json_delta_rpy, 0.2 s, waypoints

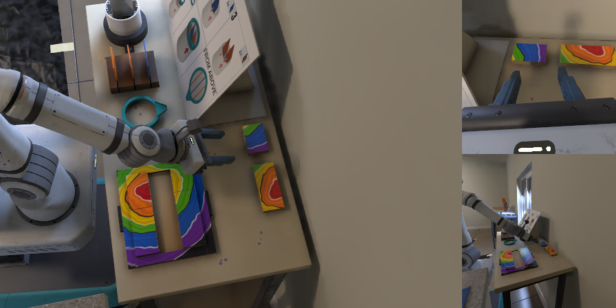R 514 -5 64, 79 23 -57, 28 -96 1, 56. Camera 446 -528 1138, 7 42 -90, 100 -8 4

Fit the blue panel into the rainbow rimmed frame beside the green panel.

{"arm": {"position": {"x": 20.2, "y": 9.5, "z": 0.1}, "rotation": {"roll": -2.3, "pitch": 0.8, "yaw": 19.0}}}
